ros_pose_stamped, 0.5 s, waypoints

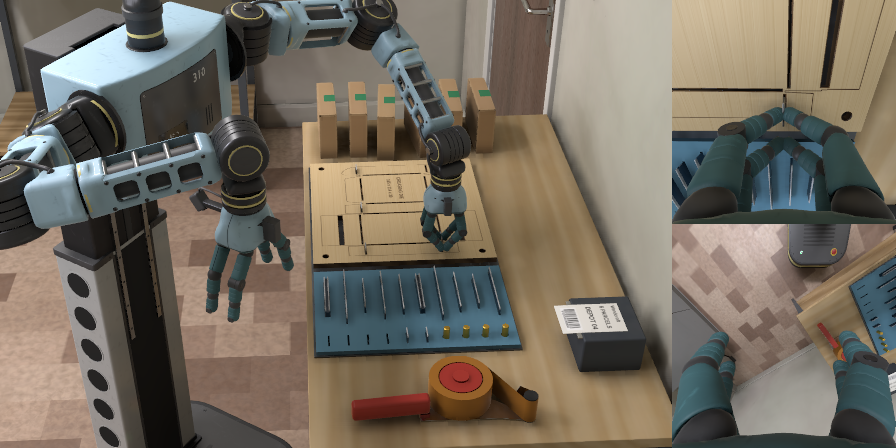R 437 -254 1168, 0 0 -100, 0 100 0, 112, tips 19 -66 131, 19 66 131, -19 66 131, -19 -66 131. L 432 375 849, 0 0 -100, 83 56 0, 0, tips 19 5 130, 19 -7 131, -19 -5 130, -19 5 130. Base. Camera 1151 -1137 2056, -44 69 -57, 85 53 -2
right_pose: {position: {x: 0.4374, y: -0.2544, z: 1.1683}, orientation: {x: 0.000, y: -1.000, z: 0.000, w: 0.001}}
right_gripper: {position: 0.1117}
right_thumb: {thumb_x: 0.0186, thumb_y: -0.0658, thumb_z: 0.1312}
right_index: {index_x: 0.0186, index_y: 0.0657, index_z: 0.1312}
right_middle: {middle_x: -0.0186, middle_y: 0.0657, middle_z: 0.1312}
right_ring: {ring_x: -0.0186, ring_y: -0.0657, ring_z: 0.1312}
left_pose: {position: {x: 0.4322, y: 0.3753, z: 0.8494}, orientation: {x: 0.467, y: 0.884, z: 0.000, w: 0.001}}
left_gripper: {position: 0.0000}
left_thumb: {thumb_x: 0.0190, thumb_y: 0.0054, thumb_z: 0.1303}
left_index: {index_x: 0.0186, index_y: -0.0067, index_z: 0.1311}
left_middle: {middle_x: -0.0186, middle_y: -0.0054, middle_z: 0.1299}
left_ring: {ring_x: -0.0186, ring_y: 0.0047, ring_z: 0.1300}
base: {forward: 0.0000, left: 0.0000, turn_left: 0.000}

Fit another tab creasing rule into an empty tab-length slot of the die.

right_pose: {position: {x: 0.4376, y: -0.2544, z: 1.1682}, orientation: {x: 0.000, y: -1.000, z: 0.000, w: 0.001}}
left_pose: {position: {x: 0.4331, y: 0.3759, z: 0.8381}, orientation: {x: 0.467, y: 0.884, z: 0.001, w: 0.000}}
left_thumb: {thumb_x: 0.0193, thumb_y: -0.0097, thumb_z: 0.1223}
left_index: {index_x: 0.0166, index_y: 0.0193, index_z: 0.1151}
left_middle: {middle_x: -0.0186, middle_y: 0.0160, middle_z: 0.1162}
left_ring: {ring_x: -0.0186, ring_y: -0.0168, ring_z: 0.1166}
base: {forward: 0.0000, left: -0.0001, turn_left: 0.000}
